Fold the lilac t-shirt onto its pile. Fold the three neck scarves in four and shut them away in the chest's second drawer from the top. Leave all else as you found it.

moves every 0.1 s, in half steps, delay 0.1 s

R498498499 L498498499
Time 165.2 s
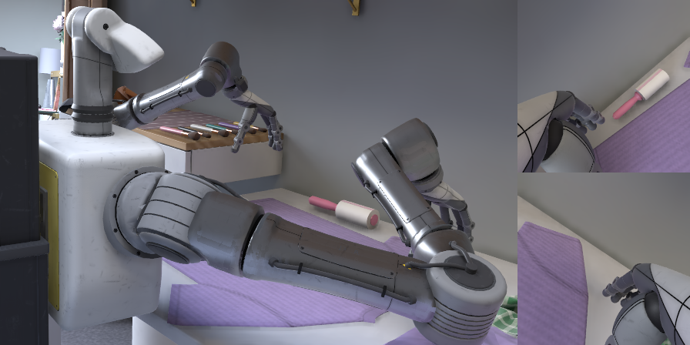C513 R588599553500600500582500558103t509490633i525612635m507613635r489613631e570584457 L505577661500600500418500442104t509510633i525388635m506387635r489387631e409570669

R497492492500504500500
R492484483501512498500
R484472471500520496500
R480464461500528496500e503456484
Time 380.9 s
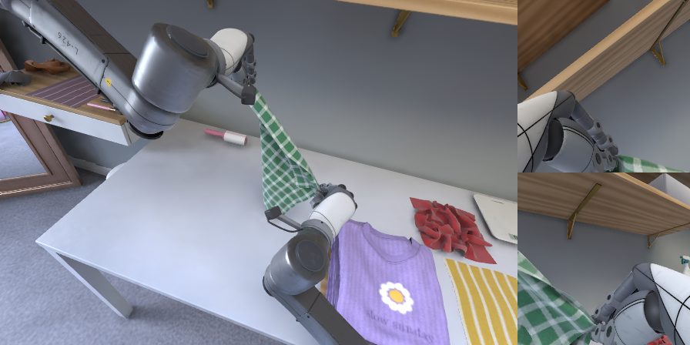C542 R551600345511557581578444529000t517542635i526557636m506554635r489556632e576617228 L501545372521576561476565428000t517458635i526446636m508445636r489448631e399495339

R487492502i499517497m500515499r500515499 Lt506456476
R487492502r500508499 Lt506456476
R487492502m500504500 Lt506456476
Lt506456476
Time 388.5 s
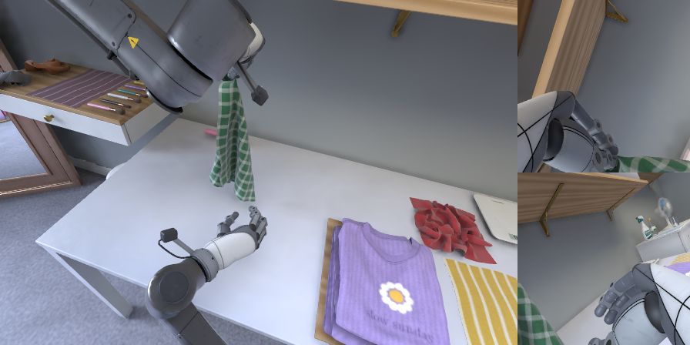C542 R500615337509537592597476500025t515530634i525572635m507572635r489573631e524642233 L494542375470574560448541425000t517457635i526446636m508445637r489448631e409481329

R417514522516510526500t500501500i500500501m500501500e421490558 Lt506456475
R427512518513508522500m500501500e447482567 Lt506456475
R443508513509506516500i501502500e475480569 Lt506456475
R466506507506502508500e491482556 Lt506456475
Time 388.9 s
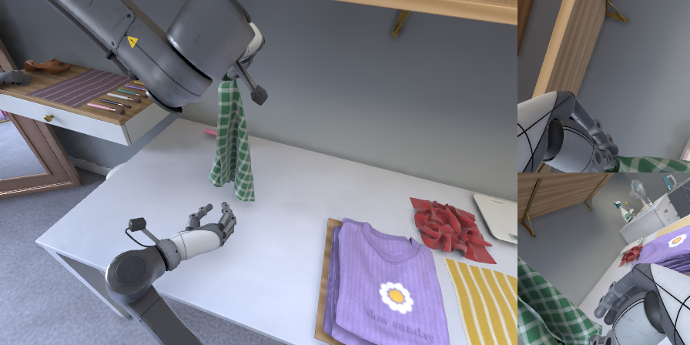C542 R483617342511528595599495490023t515532634i524571636m507572635r489573631e508642241 L493542375470574560449541425000t517457635i526446636m508445637r489448631e409481329

R486504500502500503500t500499500e499488537 Lt506456475
R496502498 Lt506456475
Lt506456475
Lt506456475
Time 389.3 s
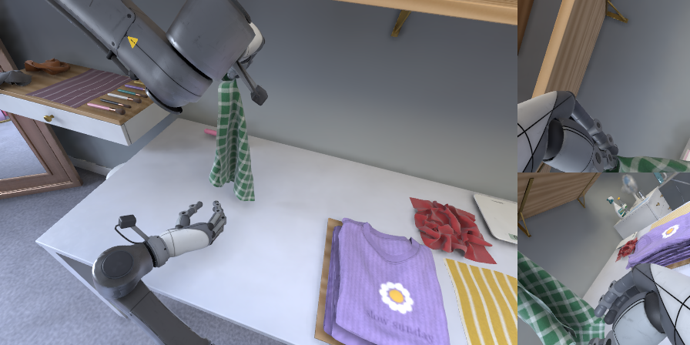C542 R479618343512526596599500488026t515530634i525572635m507572635r489573631e506640245 L493542375470574560448541425000t517457635i526446636m508445637r489448631e409481329

Lt506456475
Lt506456475
R502500496 Lt506456475
Lt506456475
R500502497 Lt506456475
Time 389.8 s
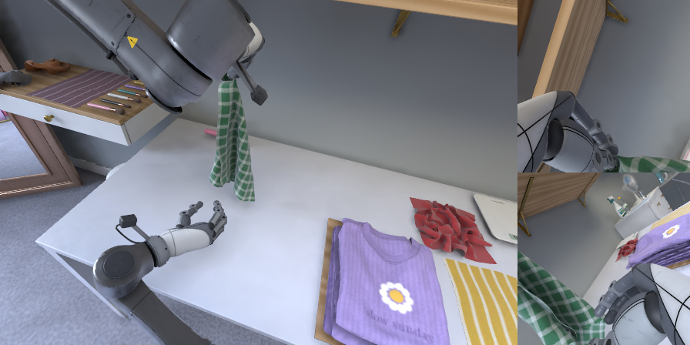C542 R479618343511526596599500488026t515529634i525572635m507572635r489573631e506640245 L493542375470574560448541425000t517457635i526446636m508445637r489448631e409481329

Lt506456475
Lt506456475
R498500497 Lt506456475
R501500494 L499500496t506456475
R509500489497498495500e511496512 L492500496498498497500t506456475
R520500483495494489500e518500497 L483500500498496494500t506456475
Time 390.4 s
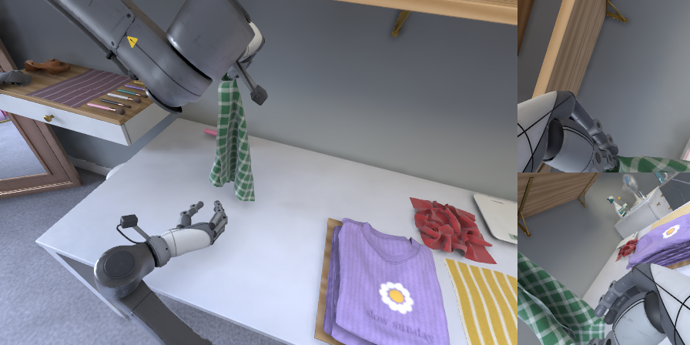C542 R480618343511526596599500488026t515529634i525572635m507572635r489573631e506641245 L493542376470574561448541425000t517457635i526446636m508445637r489448631e409481329

R531498475490492483500e530504486 L472498503497494490500t506456475
R540498467488492479500 L465498506496494488500t506456475
R542498465488492479500 L461498508496492488500t506456475
R541498468487490478500 L461500508498492487500t506456475
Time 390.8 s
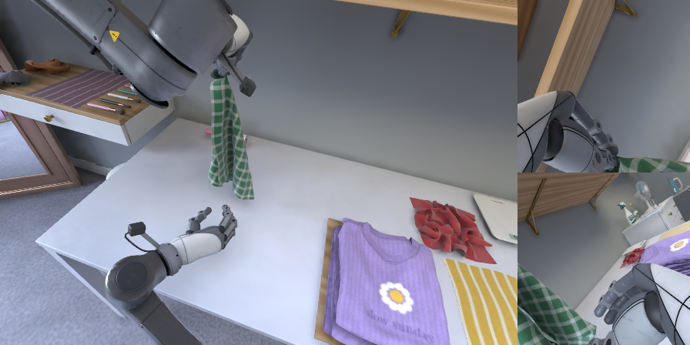C542 R486618338510532594599488494026t515529634i525572635m507572635r489573631e512642237 L487542377474577558454543422000t517457635i526446636m508445637r489448631e402481330

R542498470487490478500 L463498509498492487500t506456475
R541498468489492478500e567490504 L463498507496492488500t506456475e479534522
R540498467489492478500e570486505 L463498507496492488500t506456475e481532521
R541498468487492478500e567484501 L463498507496492488500t506456475e480536524
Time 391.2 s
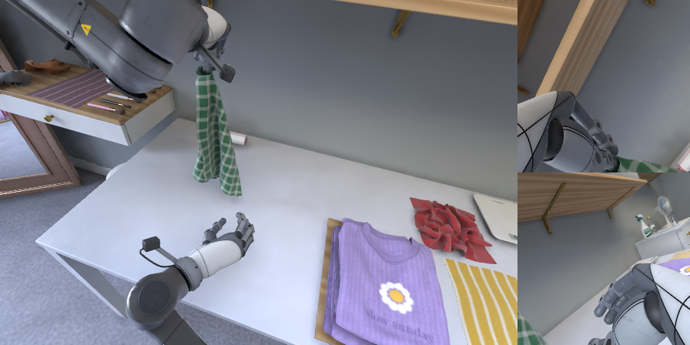C542 R496617332508540591596472503026t515529634i525572635m507572635r489573631e525642231 L479542380478580556463546419000t517457635i526446636m508445637r489448631e392483331

R541500468487492478500e566484500 L461498508496492488500t506456475e479538525
R541500468488492479500e568482498 L461498508499492488500t506456475e480538524
R541500468488490479500e568478498 L461498508499492488500t506456475e482538523
R541498468487490478500e569474497 L461498508496492488500t506456475e481536521
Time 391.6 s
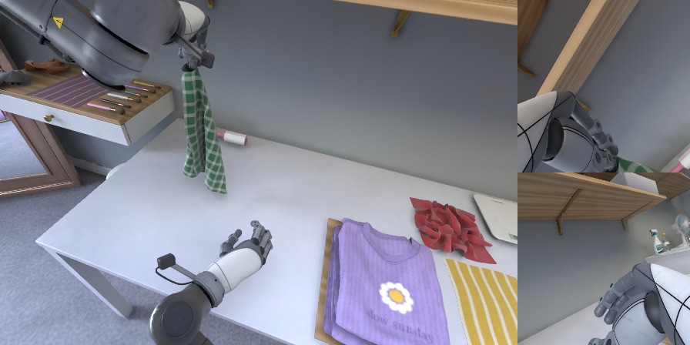C542 R506617325509548587590458513026t515529634i525572635m507572635r489573631e539640225 L470541383483583553472548417000t517457635i526446636m508445637r489448631e382485331

R540498469488490479500e569470500 L461496508496492488500t506456475e482536520
R536500474489488481500e570466502 L461498508498492487500t506457475e485536520
R533500484488484484500e572460508 L463498509498492487500t506457475e487536519
R531498492488482484500e574454511 L463498509498492487500t506457476e487534519
